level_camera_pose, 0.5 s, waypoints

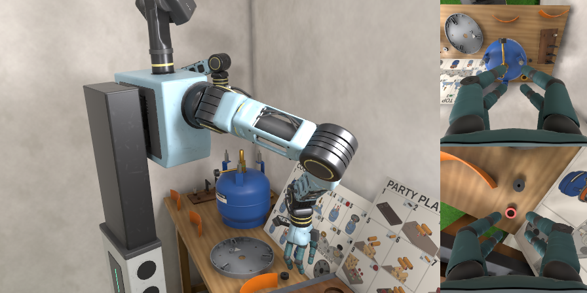R 200 677 937, 0 100 0, 63 0 78, 38, tips 19 -27 131, 19 27 131, -19 27 131, -19 -27 131. L -11 350 1402, -1 100 -1, -34 0 94, 23, tips 19 19 131, 19 -19 131, -19 -19 131, -19 19 131. Base. Camera 1466, -2 31 95, 100 5 0
R550669484500600500563500578038t500500500i500500500m500500500r500500500 L497587601499600499466500594023t500500500i500500500m500500500r500500500 B500500500

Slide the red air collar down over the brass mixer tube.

R551675482500600500566500575038 L497587600499600499466500594023
